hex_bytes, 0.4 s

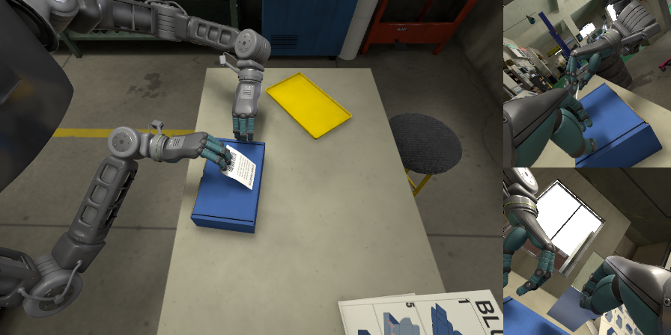R -74 491 307, 76 64 -11, 64 -77 -9, 0, tips 15 43 124, 22 54 125, 4 54 125, -12 49 121. L -38 536 423, -4 97 -26, 12 26 96, 20, tips 15 -29 124, 21 -64 125, 4 -64 125, -12 -65 122. Base. Camera 667, -2 87 50, 100 2 0

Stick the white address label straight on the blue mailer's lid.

80E64E83679382A7E6FFF80080080080080080080080080080080080080376983E7AD814793C9D800800800800800800800800800800800800800800800
